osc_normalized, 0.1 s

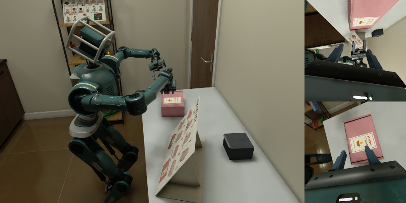R 447 73 165, -2 64 -77, 100 3 1, 57. L 388 231 204, 24 -85 -47, 93 6 36, 70. Base. Camera 532 -1216 826, -12 86 -49, 99 11 -5

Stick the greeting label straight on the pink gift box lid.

[0.002, -0.047, 0.048, 0.000, 0.000, 0.000, -0.30, 0.000, 0.000, 0.000, 0.000, 0.000, 0.000, -0.26, 0.000, 0.000, 0.000]
